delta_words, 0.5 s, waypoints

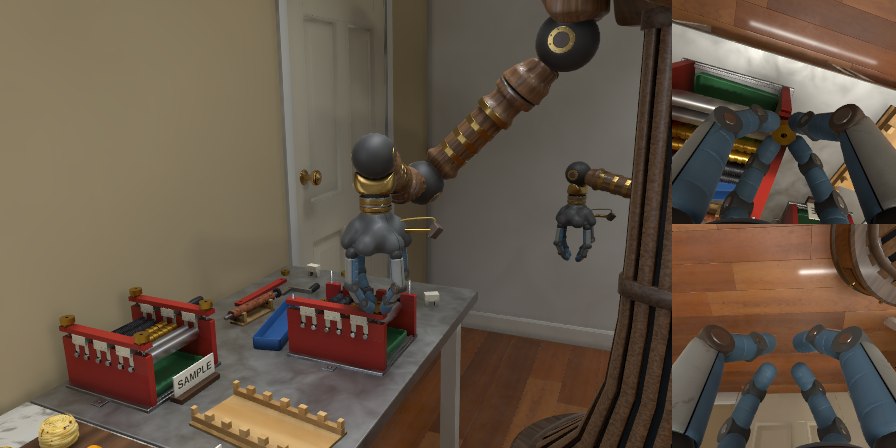R 801 583 1880, 1 100 1, -96 1 -27, 31, tips 0 -25 178, 26 0 179, 0 26 178, -26 0 179. L 68 402 1026, 1 100 0, 55 0 -84, 20, tips 0 20 178, 20 1 178, 0 -19 177, -19 0 178. Base. Camera 1309, -1 23 97, 100 3 0

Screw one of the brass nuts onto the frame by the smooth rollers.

R right 0t500500500i500500500m500500500r500500500 L up 1 cw 27 tipleft 1 close 15t500491495i487500493m502510495r510499494 B500500500
